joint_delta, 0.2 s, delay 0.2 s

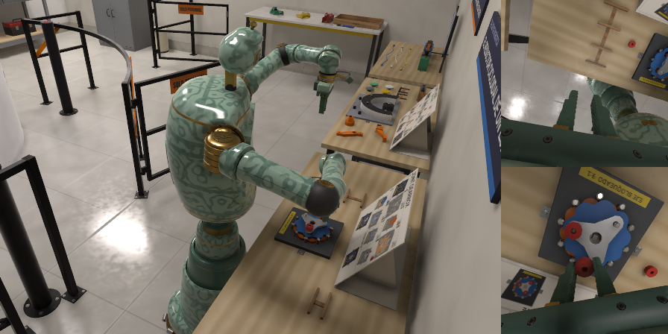R joints 90 34 -103 113 -128 93 -141, 399 -124 108, 0 -1 -100, -24 97 -1, 26. L joints 119 55 -92 114 -114 125 -2, 400 251 350, 0 0 -100, -31 -95 0, 22. Torso joints 382. Base. Camera 166 -1167 968, -3 84 -54, 100 6 4

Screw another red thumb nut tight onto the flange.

R501451488458516474402474 L499501500500500499500500 B500500500
